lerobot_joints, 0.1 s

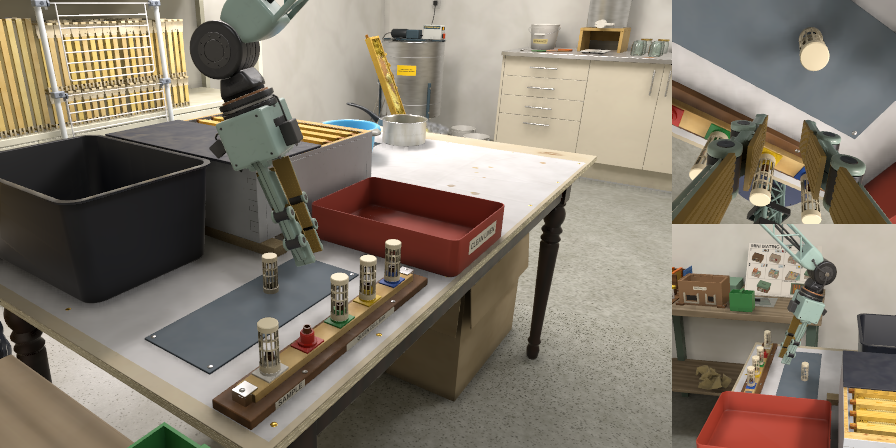R joints -25 58 75 1 67 1, 776 359 869, -33 -14 -93, 41 -91 -1, 38. Torso joints 148. Camera 219 1003 1250, 56 -74 -37, -79 -61 0
{"j1.pos": -25.4, "j2.pos": 58.5, "j3.pos": 75.3, "j4.pos": 0.8, "j5.pos": 67.2, "j6.pos": 0.7, "grip.pos": 22, "t1.pos": 148.4}

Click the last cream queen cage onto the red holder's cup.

{"j1.pos": -25.2, "j2.pos": 54.6, "j3.pos": 82.0, "j4.pos": 0.0, "j5.pos": 53.4, "j6.pos": 1.0, "grip.pos": 22, "t1.pos": 148.4}
